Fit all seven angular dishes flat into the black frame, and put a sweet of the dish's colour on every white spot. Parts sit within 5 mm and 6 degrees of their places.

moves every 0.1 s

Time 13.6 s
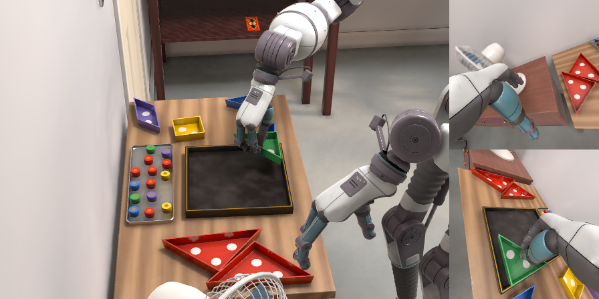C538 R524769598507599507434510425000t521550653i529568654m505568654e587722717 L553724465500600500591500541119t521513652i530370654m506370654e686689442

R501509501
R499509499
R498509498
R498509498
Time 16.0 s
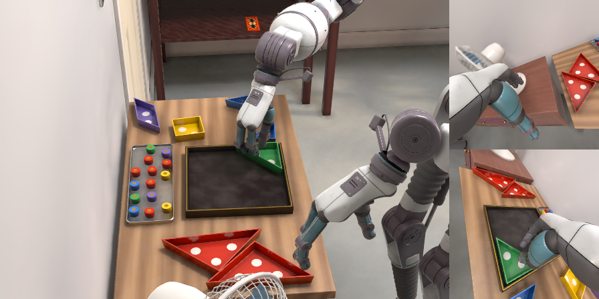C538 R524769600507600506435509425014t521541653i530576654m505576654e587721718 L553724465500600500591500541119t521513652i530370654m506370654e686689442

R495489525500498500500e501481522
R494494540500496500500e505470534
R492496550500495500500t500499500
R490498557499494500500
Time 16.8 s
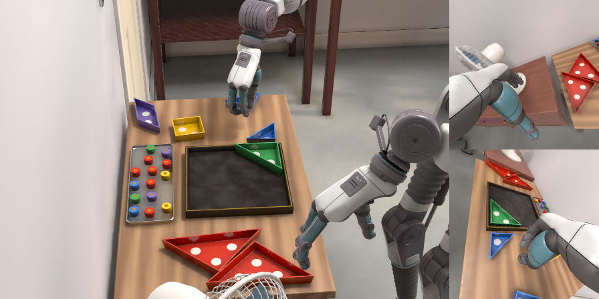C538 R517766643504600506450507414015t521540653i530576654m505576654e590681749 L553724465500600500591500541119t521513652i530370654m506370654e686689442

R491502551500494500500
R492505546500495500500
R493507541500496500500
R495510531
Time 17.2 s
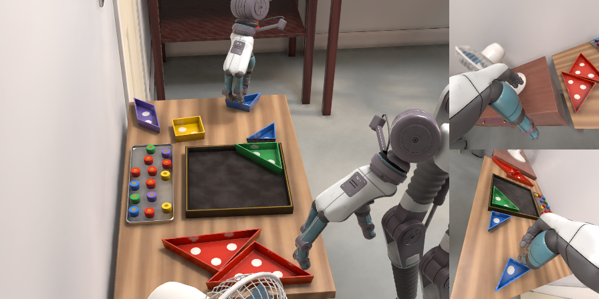C538 R513769661504600506456507411015t521540653i530576654m505576654e586656755 L553724465500600500591500541119t521513652i530370654m506370654e686689442

R497512520500499500500
R498510510
hold
hold
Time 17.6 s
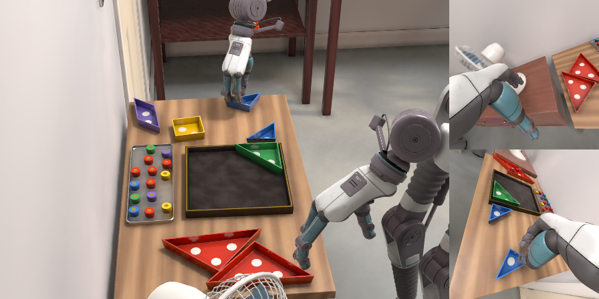C538 R512772665503600505456506410015t521540653i530576654m505576654e586656755 L553724465500600500591500541119t521513652i530370654m506370654e686689442

hold
hold
R501504500
R501508501
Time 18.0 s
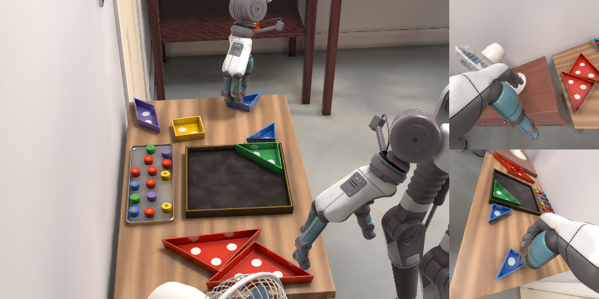C538 R513773665504600506456507410015t521540653i530576654m505576654e586656755 L553724465500600500591500541119t521513652i530370654m506370654e686689442

R501512501
R501515500
R500514499
R500510499
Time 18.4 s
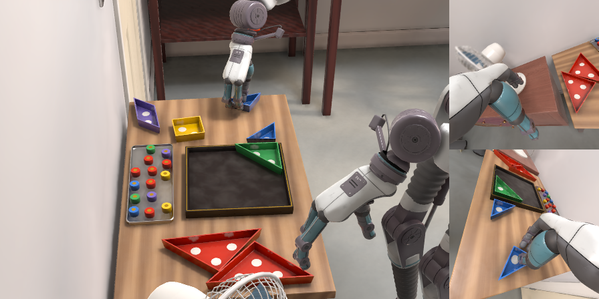C538 R513778665504600506456507410015t521540653i530576654m505576654e589665754 L553724465500600500591500541119t521513652i530370654m506370654e686689442

R500505499
hold
R500500500
hold
Rt500501500i500499500m501499500
Rt500504500i500496500m501495500
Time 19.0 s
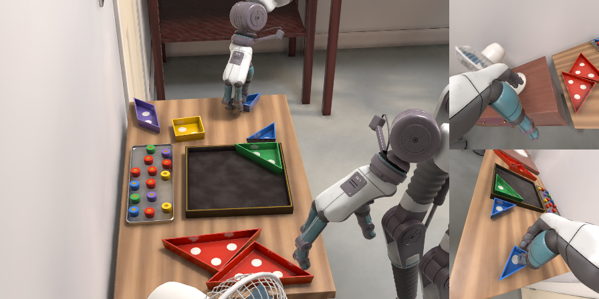C538 R513779665503600506456507410015t521540653i530576654m506576654e590667754 L553724465500600500591500541119t521513652i530370654m506370654e686689442

R500501500
Rt500504500i500496500m500495500
Rt500504500i500496500m500496500
Ri500496500m500496500
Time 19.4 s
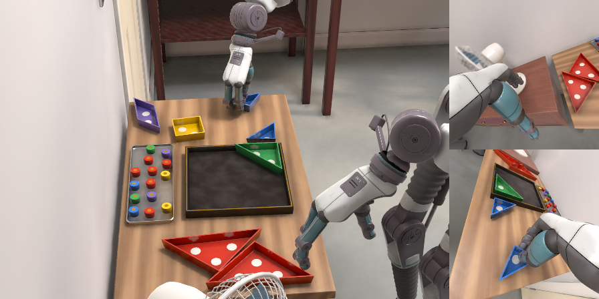C538 R513779665503600506456506410004t521545653i530571655m506569654e590667754 L553724465500600500591500541119t521513652i530370654m506370654e686689442

Rt500504500i500495500m500495500
Rt500499500i500495500m500499500
Rt501504499i500498499m500499499
Rt502514495i500493496m500497497
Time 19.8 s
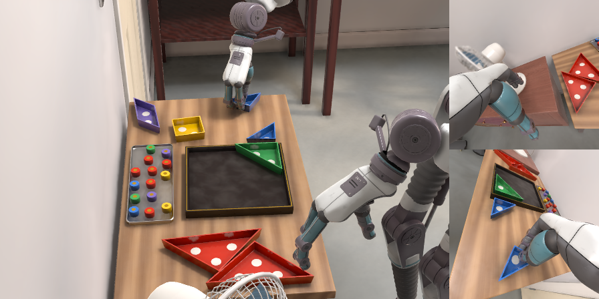C538 R513779665503600506456507410001t521546653i530566655m506567654e590667754 L553724465500600500591500541119t521513652i530370654m506370654e686689442

R500499501t503523491i499489494m500494496
R500494500t503523491i499487494m500493497
R499486499
R498476497m501493497
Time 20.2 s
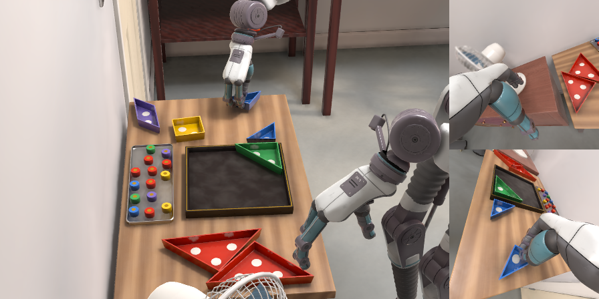C538 R513777664503600505456506410000t521549652i529567654m505567654e589663754 L553724465500600500591500541119t521513652i530370654m506370654e686689442

R497470494501500499500t502521492
R495476486501501499500e494492499
R493486480500502499500e506526497
R492491477499503500500e512544495
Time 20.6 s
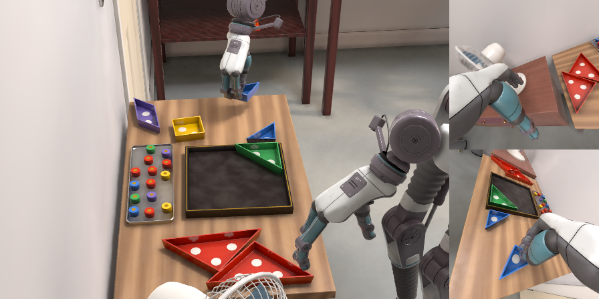C538 R511767659504600506455508411000t521549652i530567654m506567654e587660754 L553724465500600500591500541119t521513652i530370654m506370654e686689442

R489491475500503500500e511550491
R488495469500504500500e506558483
R484496461500505501500e498557476
R483499456500506500500e490554470
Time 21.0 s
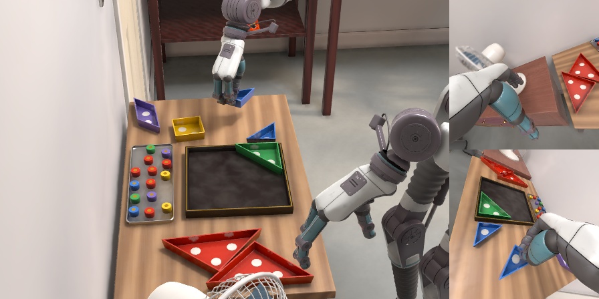C538 R506765647505600506450507414000t521549652i530567654m506567654e589683747 L554724465500600500591500541119t521513652i530370654m506370654e686689442

R479497449500507501500
R478500444500509500500
R476500440500509501500
R476500440500508501500
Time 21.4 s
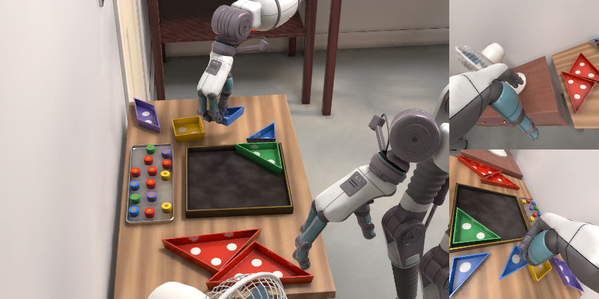C538 R496765624505600505440507420000t521549652i530567654m506567654e580705729 L553724465500600499591500541119t521513652i530370654m506370654e686689442

R479502445500506501500
R483504454500505501500
R488507468
R493508481
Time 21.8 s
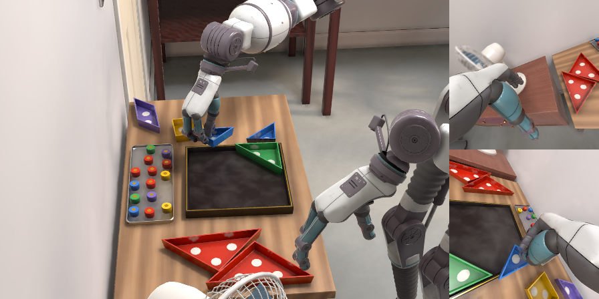C538 R489766604506600505434508425000t521549652i530567654m506567654e572717710 L553724465500600500591500541119t521513652i530370654m506370654e686689442

R497506492
R500502499500501500500
hold
hold
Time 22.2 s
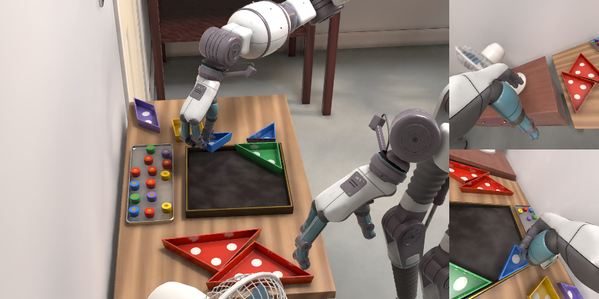C538 R488767602505600505434508426000t521549652i530567654m506567654e571719708 L553724465500600500591500541119t521513652i530370654m506370654e686689442

hold
hold
R499503500500499501500
R499507500
R500510500
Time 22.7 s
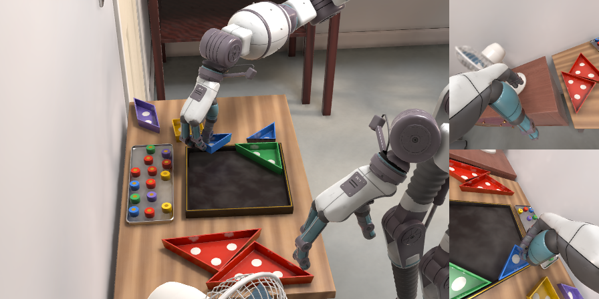C538 R488769602504600505434507425000t521549652i530567654m506567654e572719708 L553724465500600500591500541119t521513652i530370654m506370654e686689442

R501510500
R501509499
R501509498
R501508498
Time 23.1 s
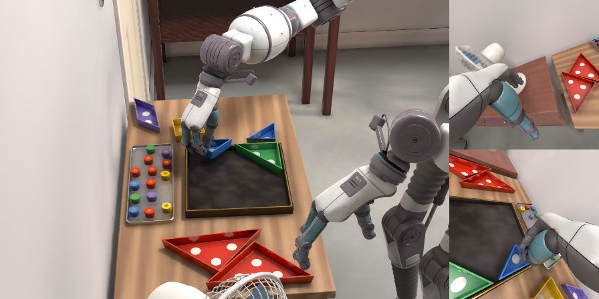C538 R488773601504600505434507425000t521549652i530567654m506567654e573720707 L553724465500600500591500541119t521513652i530370654m506370654e686689442

R501509500
R500508502
R499508502
R499505501
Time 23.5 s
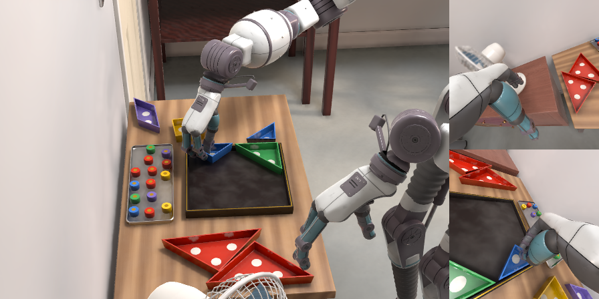C538 R488777602504600505434507425000t521549652i530567654m506567654e574721707 L553724465500600500591500541119t521513652i530370654m506370654e686689442

hold
hold
hold
R500501501t501511496i500493497m500496498
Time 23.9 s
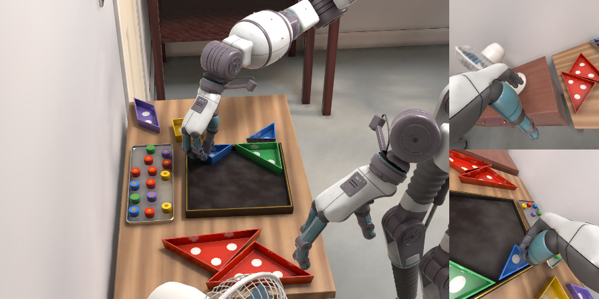C538 R488777602504600505434507425000t521549652i530567654m506567654e574721707 L553724465500600500591500541119t521513652i530370654m506370654e686689442

Rt501500500i500499500m500499500
R500501500t500499500i500501500m500501500
hold
R500501500t500500499i500501500m500501500
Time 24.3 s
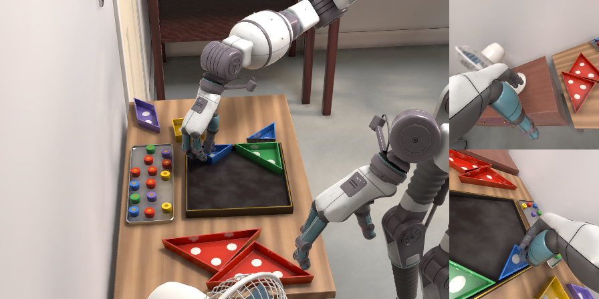C538 R488777602504600505434507425001t521547653i530568654m506568654e574721707 L553724465500600500591500541119t521513652i530370654m506370654e686689442

R500499500t500499500i500501500m500501500
R500493500t500495500i500505500m500506500
R499486500t500493500i500506500m500507500
R499479501500499500500t500495500
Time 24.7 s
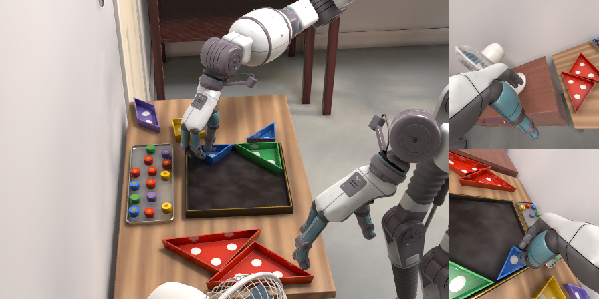C538 R488774602504600505434507425012t521541652i530574654m506575654e573721707 L553724465500600500591500541119t521513652i530370654m506370654e686689442

R499477503501497500500t500498501
R496482510501493500500
R493489516501487500500
R491495521501480500500
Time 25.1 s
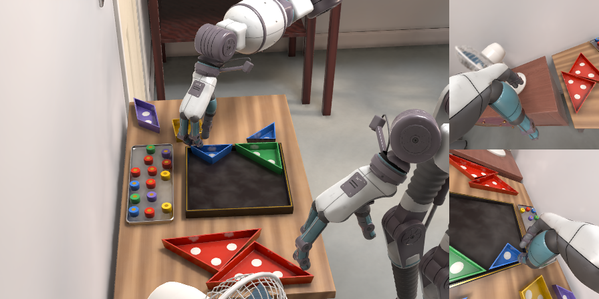C538 R486767607503600508446508416014t521540653i530575654m506576654e570715711 L553724465500600500591500541119t521513652i530370654m506370654e686689442

R490497523501476499500i500501501
R490499523501473499500
R490500523502472499500
R491502522502471498500
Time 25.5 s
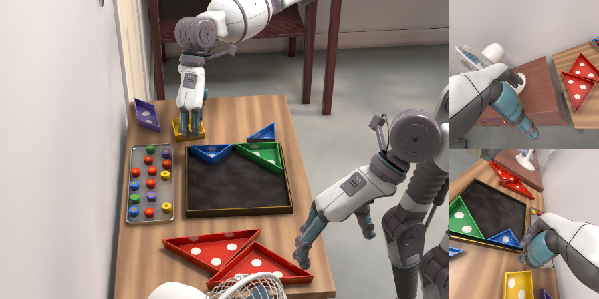C538 R482767617500599510482510402015t521540653i530576655m506576654e564707715 L553724465500600500591500541119t521513652i530370654m506370654e686689442

R490502523502472498500
R491505521501476498500
R492509519501480498500
R495512513501486499500
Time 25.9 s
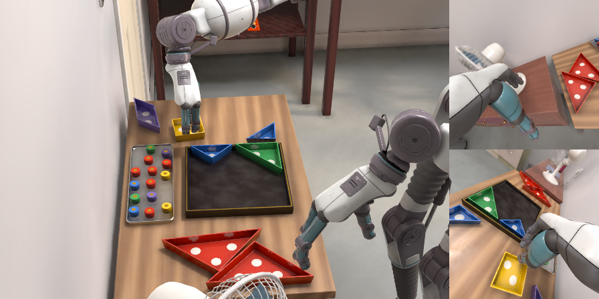C538 R478769625498599511515511402015t521540653i530576655m506576654e559704712 L553724465500600500591500541119t521513652i530370654m506370654e686689442

R496511507501492500500
R499508503501496500500
hold
hold
hold
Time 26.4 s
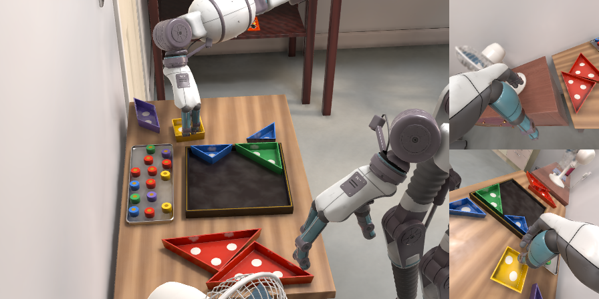C538 R478772626497599512521512403015t521540653i530576655m506576654e558704710 L553724465500600500591500541119t521513652i530370654m506370654e686689442

R500504500501501499500
R501508500
R501513500
R500515500501501500500
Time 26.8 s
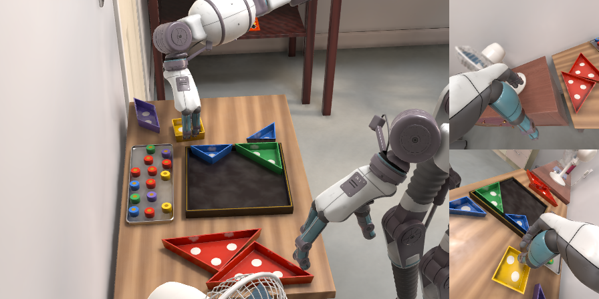C538 R478775627498599512520513403015t521540653i530576655m506576654e558705709 L553724465500600500591500541119t521513652i530370654m506370654e686689442

R500513500
R500510500
hold
hold
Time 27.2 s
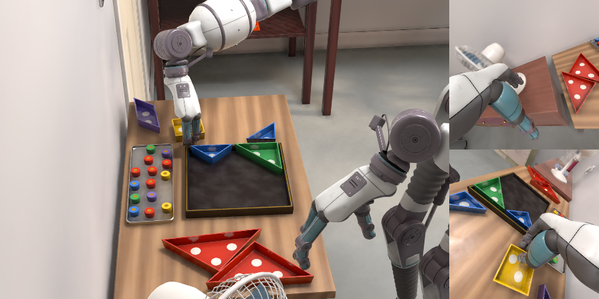C538 R478779627499599513519513403015t521540653i530576655m506576654e558707708 L553724465500600500591500541119t521513652i530370654m506370654e686689442

hold
hold
R500501500t500502500i500497500m500499501
R500502500t500506500i500493500m500496501
Rm500495500
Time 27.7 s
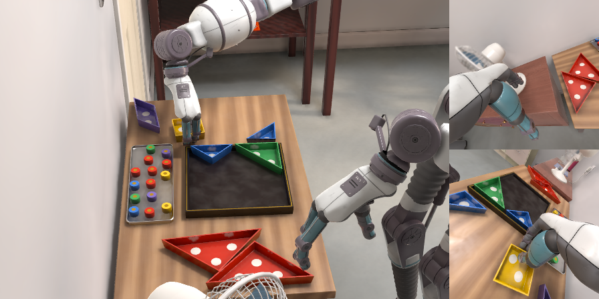C538 R478780627499599513519513403011t521543653i530573655m506574655e558707708 L553724465500600500591500541119t521513652i530370654m506370654e686689442

Rt500505499i500493499m500494499
Rt500505500i500494500m500494500
Rt500499500i500496500m500495500
Rt500500499i500498499m499500500
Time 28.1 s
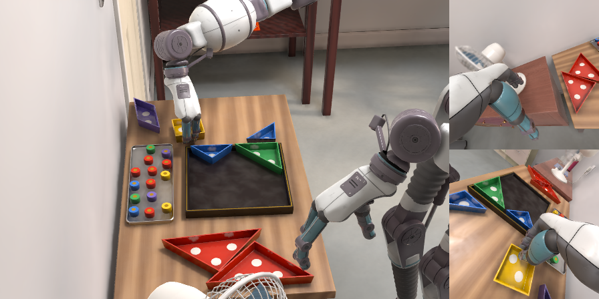C538 R478780626499599513519513403001t521546654i530567656m506568655e558707708 L553724465500600500591500541119t521513652i530370654m506370654e686689442

Rt501510497i500493497m500498498
Rt502520493i499488495m500496497
R500499500t503525490i499484493m501493496
R500494500
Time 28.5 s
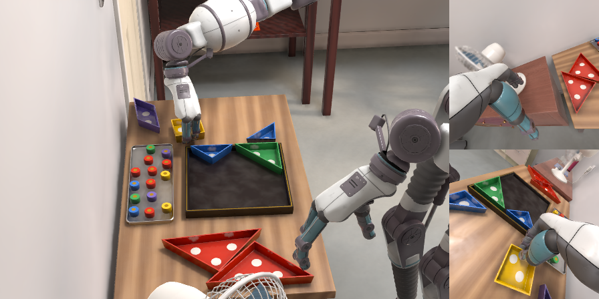C538 R478780627499599513519513403000t522548653i529566655m506567654e558707708 L553724465500600500591500541119t521513652i530370654m506370654e686689442

R500487500t503523491
R500479499500501500500m500493497
R502473497500503500500
R507473488500508500500
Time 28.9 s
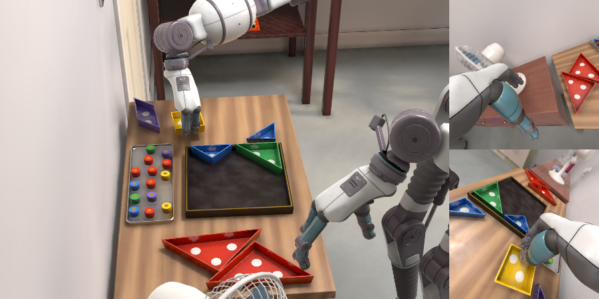C538 R478772626499599513517513402000t522548653i530566655m506567654e558704710 L553724465500600500591500541119t521513652i530370654m506370654e686689442

R513477478500514500500
R519485470500521500500
R521491466500526500500
R522496465500528500500
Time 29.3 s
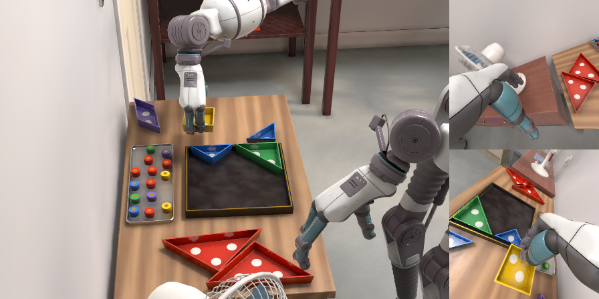C538 R485765615503599514489514402000t522548653i530566655m506567654e561705713 L553724465500600500591500541119t521513652i530370654m506370654e686689442

R522499465500529501500
R522500465500529501500e514522491
R523501465499528500500
R521502466499524500500
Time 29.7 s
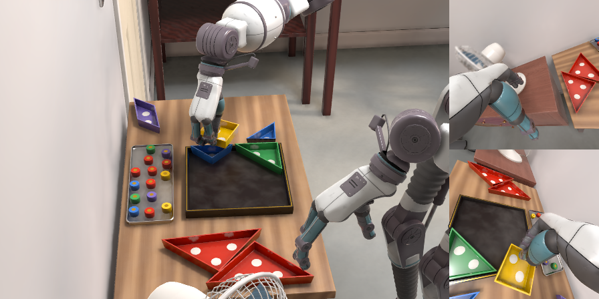C538 R495765600508599512450514414000t522548653i530566655m506567654e566714709 L553724465500600500591500541119t521513652i530370654m506370654e686689442

R518503469500519501500
R515506477501512501500
R510508485500506500500
R505505493500502500500
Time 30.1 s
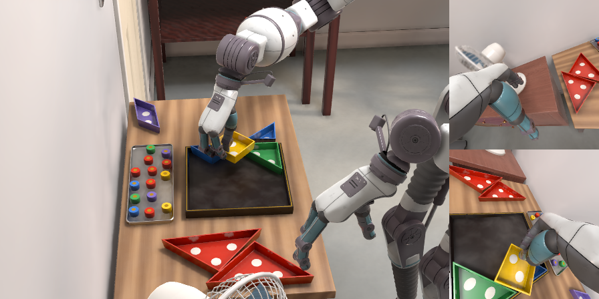C538 R501767590509599510434514426000t522548653i530566655m506567654e569721702 L553724465500600500591500541119t521513652i530370654m506370654e686689442

hold
hold
hold
R500504499499502499500
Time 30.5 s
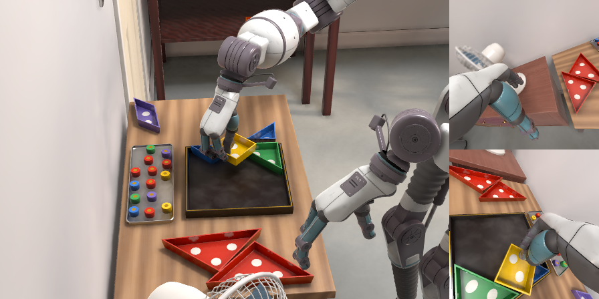C538 R502767589509599510434514426000t522548653i530566655m506567654e570722702 L553724465500600500591500541119t521513652i530370654m506370654e686689442

R501507497499504499500
R501509498
R501509499
R500510500
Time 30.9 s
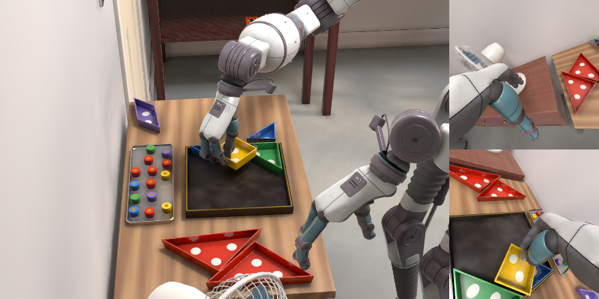C538 R502771588510599509431514429000t522548653i530566655m506567654e571724701 L553724465500600500591500541119t521513652i530370654m506370654e686689442

R500510500
R500509500
R500508500
R500508502
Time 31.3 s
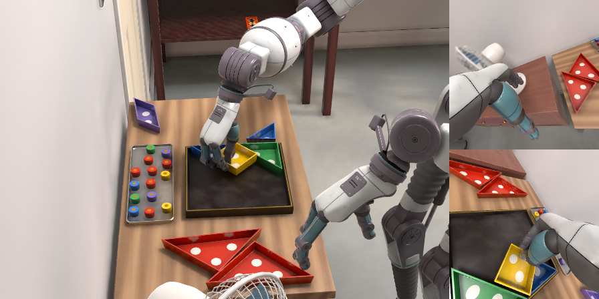C538 R502775588511599509431514428000t522548653i530566655m506567654e572725700 L553724465500600500591500541119t521513652i530370654m506370654e686689442

R500507504
R500505503
R499502501
R500501500
